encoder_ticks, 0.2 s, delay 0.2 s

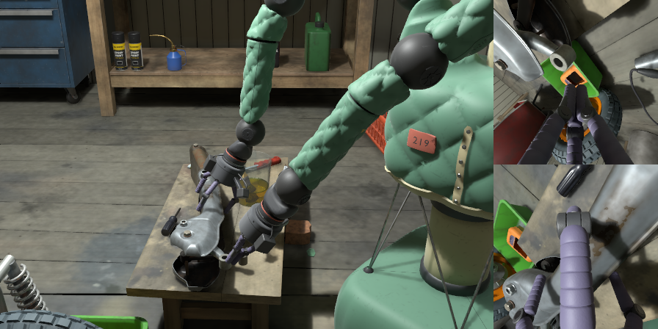R joints 57 43 59 56 -5 -22 10, 386 -542 117, 41 -29 -87, -86 -44 -25, 102. L joints -27 88 41 32 20 -2 36, 516 -287 137, 32 -46 -83, -44 70 -56, 2. Torso joints 5. Camera 1195 513 891, -60 -66 -44, -74 68 -1
2698,2540,2715,2681,1994,1794,2160,102,1736,3048,2512,2414,2274,2029,2460,2,5

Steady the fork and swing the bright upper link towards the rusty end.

2697,2540,2714,2681,1996,1797,2158,63,1737,3201,2307,2460,2294,2037,2435,0,5
